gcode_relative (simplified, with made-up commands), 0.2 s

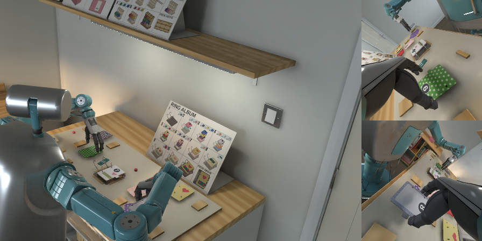R 385 -322 77, 0 1 -100, 4 100 1, 73, tips 15 4 124, 21 91 125, 4 92 125. L 491 209 51, 0 -1 -100, 4 100 -1, 88, tips 15 5 124, 21 -98 126, 4 -98 126. Base. Camera -363 -1175 1005, 65 62 -44, 71 -70 8

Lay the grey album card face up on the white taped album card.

T1 G91 G1 X7.5 Y44.6 Z0.7 A0.1 B0.1 C0.3 S58.0
